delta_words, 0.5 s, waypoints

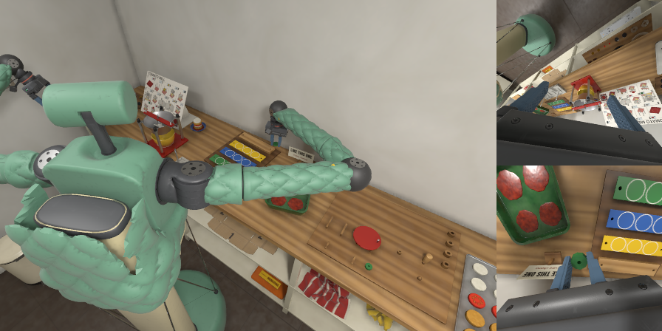R 137 897 1080, 0 100 0, -94 0 35, 28. L -973 675 1157, 42 90 5, -12 0 99, 110. Base. Camera 1098, -1 70 71, 100 1 0

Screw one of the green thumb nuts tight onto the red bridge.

R left 119 up 12 away 47 ccw 8 close 28 L right 1 up 1 near 1 tipaway 0 B500500500
